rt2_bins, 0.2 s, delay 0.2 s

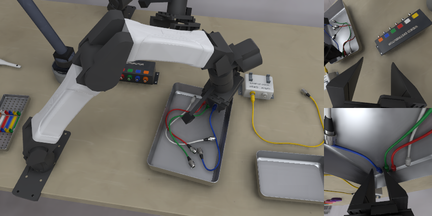R 471 -25 18, 17 35 -92, -92 40 -2, 26. L 270 106 102, 2 -55 -84, -75 54 -37, 75. Camera 438 -538 693, -14 57 -81, 97 25 1

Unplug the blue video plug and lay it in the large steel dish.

0 126 127 140 126 131 128 168 128 128 128 128 128 128 0
